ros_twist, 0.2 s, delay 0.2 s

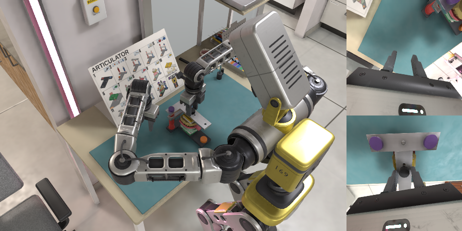R 373 37 159, 0 0 -100, 17 -98 0, 35. L 432 237 166, 0 0 -100, -89 -46 0, 40. Base. Camera -203 657 1138, 48 -43 -77, -67 -74 -1

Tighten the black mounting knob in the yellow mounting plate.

right_twist: {linear: {x: 0.002, y: 0.001, z: 0.001}, angular: {x: -0.01, y: 0.00, z: 2.11}}
right_gripper: {position: 0.035}
left_twist: {linear: {x: 0.000, y: 0.000, z: 0.000}, angular: {x: 0.00, y: 0.00, z: 0.00}}
left_gripper: {position: 0.040}
cmd_vel: {linear: {x: 0.000, y: 0.000}, angular: {z: 0.00}}
